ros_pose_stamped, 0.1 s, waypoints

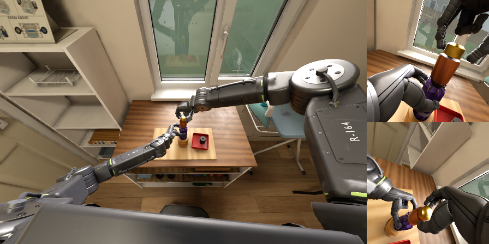R 535 40 267, -1 -2 -100, 61 79 -2, 37, tips 12 14 104, 20 63 105, 5 63 105, -8 34 50, -18 34 45. L 537 47 162, 41 -77 -50, -88 -47 0, 40, tips 12 -10 104, 19 -63 105, 4 -63 105, -9 -36 47, -18 -35 42. Base. Head 5 52. Camera 129 6 762, 61 5 -79, 8 -100 0
right_pose: {position: {x: 0.5346, y: 0.0402, z: 0.2672}, orientation: {x: 0.320, y: 0.947, z: -0.009, w: 0.000}}
right_gripper: {position: 0.0368}
right_thumb: {thumb_x: 0.0121, thumb_y: 0.0136, thumb_z: 0.1041}
right_index: {index_x: 0.0203, index_y: 0.0629, index_z: 0.1052}
right_middle: {middle_x: 0.0048, middle_y: 0.0631, middle_z: 0.1047}
right_ring: {ring_x: -0.0083, ring_y: 0.0337, ring_z: 0.0502}
right_little: {little_x: -0.0183, little_y: 0.0343, little_z: 0.0451}
left_pose: {position: {x: 0.5369, y: 0.0466, z: 0.1624}, orientation: {x: 0.741, y: -0.446, z: 0.430, w: 0.259}}
left_gripper: {position: 0.0404}
left_thumb: {thumb_x: 0.0123, thumb_y: -0.0104, thumb_z: 0.1044}
left_index: {index_x: 0.0193, index_y: -0.0634, index_z: 0.1054}
left_middle: {middle_x: 0.0045, middle_y: -0.0633, middle_z: 0.1050}
left_ring: {ring_x: -0.0089, ring_y: -0.0360, ring_z: 0.0466}
left_little: {little_x: -0.0184, little_y: -0.0353, little_z: 0.0423}
base: {forward: 0.0000, left: 0.0000, turn_left: 0.000}
head: {pan: 0.080, tilt: 0.906}

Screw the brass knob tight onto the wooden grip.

right_pose: {position: {x: 0.5374, y: 0.0410, z: 0.2685}, orientation: {x: -0.046, y: 0.999, z: -0.004, w: 0.002}}
right_gripper: {position: 0.0357}
right_thumb: {thumb_x: 0.0119, thumb_y: 0.0137, thumb_z: 0.1037}
right_index: {index_x: 0.0202, index_y: 0.0641, index_z: 0.1052}
right_middle: {middle_x: 0.0049, middle_y: 0.0634, middle_z: 0.1047}
right_ring: {ring_x: -0.0083, ring_y: 0.0338, ring_z: 0.0546}
right_little: {little_x: -0.0175, little_y: 0.0326, little_z: 0.0486}
left_pose: {position: {x: 0.5363, y: 0.0469, z: 0.1623}, orientation: {x: 0.745, y: -0.445, z: 0.425, w: 0.258}}
left_gripper: {position: 0.0256}
left_thumb: {thumb_x: 0.0147, thumb_y: -0.0424, thumb_z: 0.0967}
left_index: {index_x: 0.0180, index_y: -0.0486, index_z: 0.1022}
left_middle: {middle_x: 0.0043, middle_y: -0.0483, middle_z: 0.1002}
left_ring: {ring_x: -0.0082, ring_y: -0.0354, ring_z: 0.0472}
left_little: {little_x: -0.0181, little_y: -0.0353, little_z: 0.0423}
base: {forward: 0.0004, left: -0.0008, turn_left: -0.001}
head: {pan: 0.064, tilt: 0.905}
